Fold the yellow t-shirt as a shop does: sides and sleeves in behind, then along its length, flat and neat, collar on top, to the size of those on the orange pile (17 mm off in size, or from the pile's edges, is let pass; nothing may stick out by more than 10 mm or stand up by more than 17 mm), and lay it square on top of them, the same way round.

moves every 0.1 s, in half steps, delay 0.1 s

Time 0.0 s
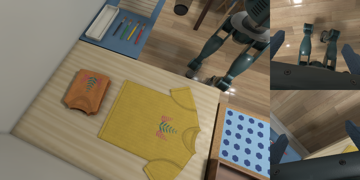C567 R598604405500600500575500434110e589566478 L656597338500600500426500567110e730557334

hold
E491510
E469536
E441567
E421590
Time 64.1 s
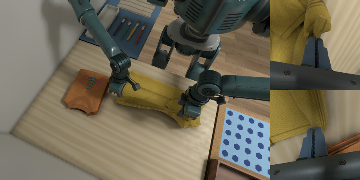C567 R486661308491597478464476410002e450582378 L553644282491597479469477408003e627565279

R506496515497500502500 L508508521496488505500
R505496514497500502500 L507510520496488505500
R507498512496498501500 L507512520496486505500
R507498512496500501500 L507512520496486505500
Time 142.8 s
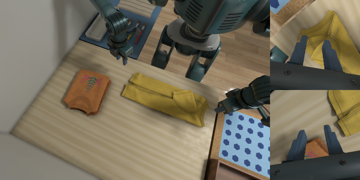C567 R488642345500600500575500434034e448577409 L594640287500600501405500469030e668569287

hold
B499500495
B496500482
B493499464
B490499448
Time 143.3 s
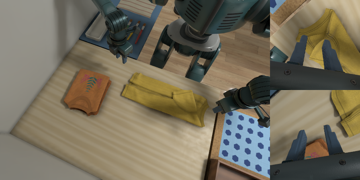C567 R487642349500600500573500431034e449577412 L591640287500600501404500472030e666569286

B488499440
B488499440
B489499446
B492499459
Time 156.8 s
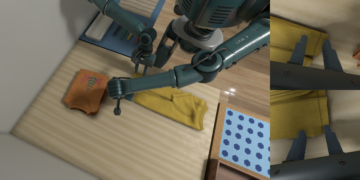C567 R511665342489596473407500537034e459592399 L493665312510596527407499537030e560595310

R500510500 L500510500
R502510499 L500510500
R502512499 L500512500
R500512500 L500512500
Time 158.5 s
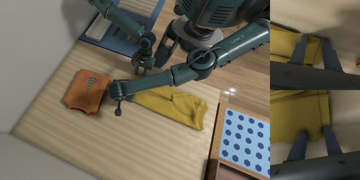C567 R511671341489596473407500537028e459595398 L494671312511596527407500537026e558599314

hold
R499504498499500498494 L498506501500500500495
hold
hold
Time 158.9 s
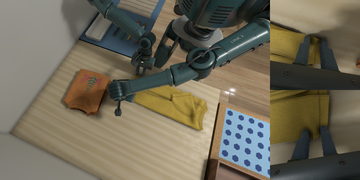C567 R511671341489595472407500537021e459596399 L494671312511596527407501537020e558599315

hold
R500504500500500500494 L500506500500500500495
hold
hold
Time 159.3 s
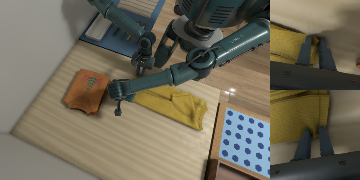C567 R511671341489595472407500537016e459596399 L494671312511596527407501537015e558599315

R500506500
R500506500502500499494 L500504500501500502495
R500504500
L500506500
hold
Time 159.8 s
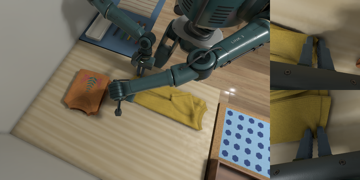C567 R511671341489596473407500537010e459596399 L494671312511596527407500537010e558599314

R502506499499500498495 L500506500500500500495
R502506499500500500495 L500506500500500500495
R500504500
hold
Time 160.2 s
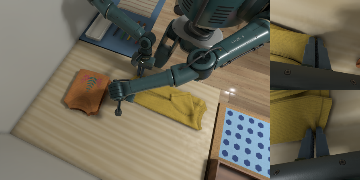C567 R511671341489595472407500537006e460596398 L494671312511596527407500537003e558599314

hold
R500506500
hold
hold
hold
hold
R500504500
hold
hold
R500506500
hold
hold
hold
R500504500
hold
R500506500
hold
hold
hold
hold
R500504500
hold
R500506500
hold
hold
hold
hold
hold
hold
R500504500
hold
R500506500
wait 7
R500504500
hold
R500506500
hold
hold
hold
hold
hold
hold
R500504500
hold
R500506500
hold
hold
R498502501 L500502500
R498496501500500497500 L500496500
R497490500500500497490 L499488498
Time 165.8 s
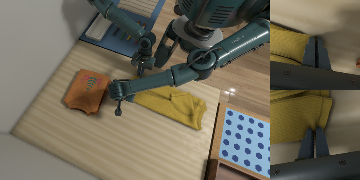C567 R511671341489595473407499537006e460596399 L494671312511596527407500537003e558599314

R496484501 L499482498
R494480502 L499478498
R496480501 L499478498
R497482503 L498478501
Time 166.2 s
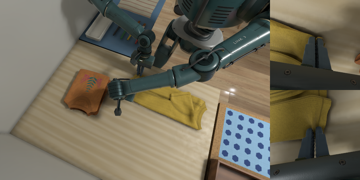C567 R510668342490596473407501537005e459594400 L494668312511596527407500537003e559597311

R497482503 L500480500
R497482503 L499482498
R497486503 L499484498
R497490500 L500490500
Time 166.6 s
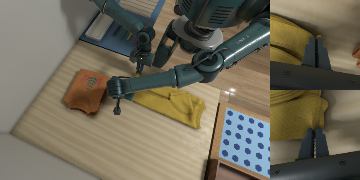C567 R510664342490596473407501537005e458592402 L493664312511596527407500537003e560594309

R497494500 L500494500
L500496500
hold
hold
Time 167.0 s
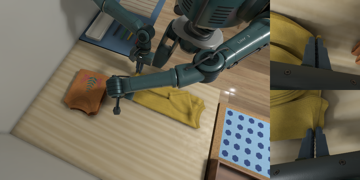C567 R509663342490596473407501537005e458591402 L493662312511596527407500537003e560593309

hold
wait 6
R500494500 L498494501
R498486501 L497484500
R494478502501500502500 L494472499501500502500
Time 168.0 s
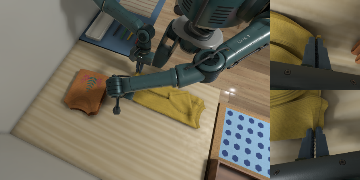C567 R509662342490596473407501537005e458591402 L493661312511596527407500537003e560593309

R491472502 L493466498
R491470502503500503500 L493464498501500502500
R491468502e498476501 L493464498503500503500
R493468501503500503500e496474501 L493464498
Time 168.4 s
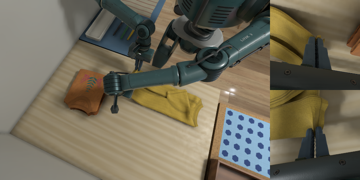C567 R508656343488596474407499537005e457588403 L492654312509596528407498537003e560589308

R493468501e498474501 L493464498500500503500
R493468501500500503500e498480504 L493462501500500503500
R491466502501500504500 L494462499503500503500
R491466502 L494462499503500503500
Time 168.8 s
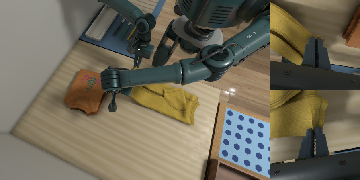C567 R506650343487596474407497537005e457582404 L490647312508596528407496537003e560585307

R492466499501500504500 L493464498501500504500
R492466499501500504500 L493464501
R492464499503500503500 L494464499503500503500
R492464499503500503500 L496462501503500503500
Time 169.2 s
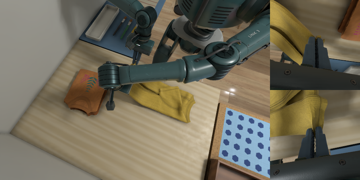C567 R504641343484596475407493537005e456579404 L489638312505595530407494537003e560581306

R493464498501500504500 L496462498501500504500
R494464499501500504500 L496462498501500504500
R494464499501500504500 L497464497501500504500
R494464499502500506500 L499464498501500504500
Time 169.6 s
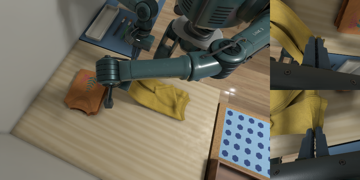C567 R503634343481595476407491537005e456574405 L488630311502595531407490537003e561578305

R496464498e503472497 L497464500503500503500
R496468498503500503500 L497466500503500503500
R497474500503500503500 L497472500503500503500
R499480498 L499480498
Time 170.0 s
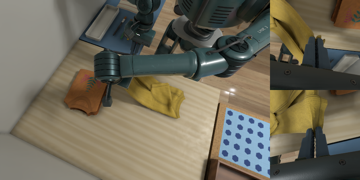C567 R502626343478595478408488537005e457569404 L488622311500595532408487537003e562574304

R499486498 L499486498500500503500
L500494500
hold
hold
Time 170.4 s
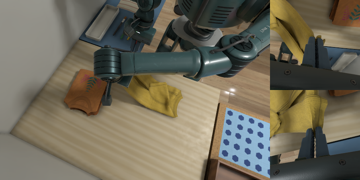C567 R502624343478595478408487537005e457568404 L488620311498595532408486537003e563572303

hold
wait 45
R507502499500500503500 L509502498
R517504496 L518504493
R526506491501500504500 L529506488501500502500
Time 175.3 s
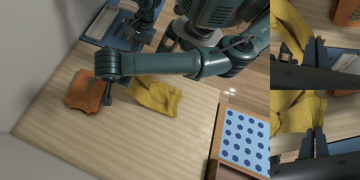C567 R502624343477595478408486537005e458568403 L488620311498595532408486537003e564572302

R532508489 L537508488503500503500
R535508489501500504500 L539508488503500503500
R537508488 L539508488503500503500
R537510488501500504500 L538508486
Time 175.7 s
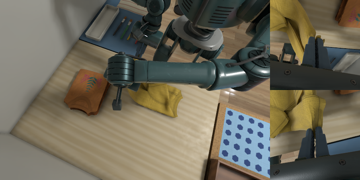C567 R509626341475594479408484537005e460567394 L495622308497594533408484536003e572573293

R535510486 L540508485503500503500
R535510486501498504500 L540508485
R535508486501498504500 L540510485503500503500
R534508487501500504500e530494452 L538510486501500504500e545500476
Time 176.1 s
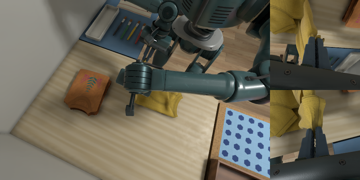C567 R517628338472594479409481536005e465567383 L504623305494594534409481536003e582574285

R535510486501500504500 L540510485501500504500
R535510486502500506500 L540508485503500503500
R535510486 L537510485504500505500
R534510485501500504500 L537512485502500506500
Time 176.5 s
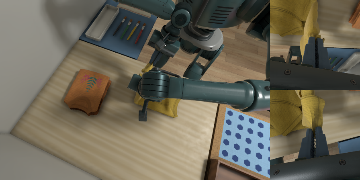C567 R524630335469593480409477536005e472567372 L512626302492593535409478536003e592575280

R533510486502500506500 L537512485501500504500
R534512487502500506500 L537512485503500503500
R534514487501500504500 L537514485504502505500
R531516487501500504500 L535518486502502506500
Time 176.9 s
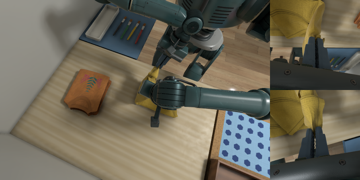C567 R532632332465592482410473536005e480568364 L520628299488592536410474535003e601577276

R531516487502500506500 L535520486502500506500
R531518487502500506500 L535520486501500504500
R531520487502498506500 L534522487501500504500
R531520487502498506500 L534522487502500506500
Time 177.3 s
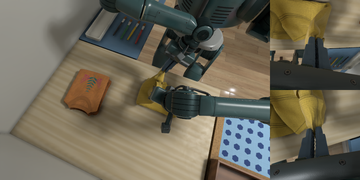C567 R538636329462591483412470535005e488570356 L527632296484591538411470535003e611580274

R529522488502500506500 L534524487504500505500
R529522488 L531524487504500505500
R528522490501500504500 L529526488501500504500
R528524490502500506500 L531526490501500504500
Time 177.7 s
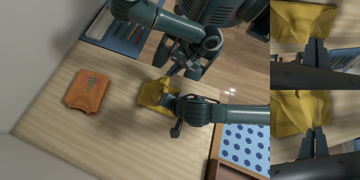C567 R545640327459590484413466535005e496573351 L534637293481590540413466535003e620584273

R528526490502500506500 L531528487501500504500e537508501
R527526488501500504500 L529530488503500503500e535510502
R525528490501500504500 L528530490501500504500e531514503
R524528491 L528530490501500504500e532516504
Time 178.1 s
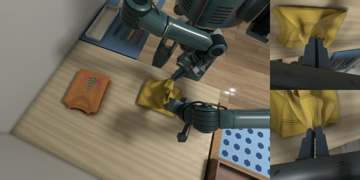C567 R551646324455588486414462534005e504577347 L541643291478589541414463534003e627586273

R524528491503498503500 L525532490502500506500e529514504
R522530492503498503500 L525534490
R522530492501500504500 L524534491501500502500
R521530491 L524534491501500502500
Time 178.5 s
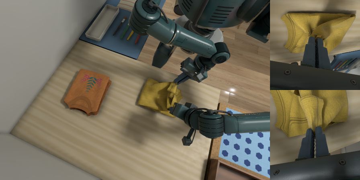C567 R556652322453587487415459533005e512581344 L546650288475587542415460534003e634589274

R519532492 L524538491
R518532493 L519538492
R516532494501500502500e522528498 L518538493501500502500
R513528494e514540501 L513534494
